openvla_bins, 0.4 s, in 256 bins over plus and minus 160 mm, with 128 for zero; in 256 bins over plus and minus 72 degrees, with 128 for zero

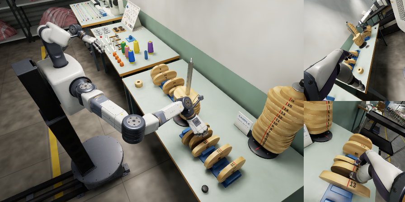R 286 180 1038, 30 58 76, 51 57 -64, 7, tips 15 31 124, 15 62 125, 6 43 67, -10 40 59, -21 40 53. L -420 -365 1381, 35 78 51, -80 -4 60, 96, tips 15 12 123, 21 -106 124, 4 -106 125, -13 -107 122, -28 -104 102. Base. Camera 998, -6 -72 -69

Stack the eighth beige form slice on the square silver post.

126 107 108 128 128 127 0 128 128 128 128 128 128 128 128 126 128 129 127 128 129 126 128 128 128 128 128 128 255 128 128 128 128 128 128 128 128 128 128 128 128 128 128 128 128 128 128
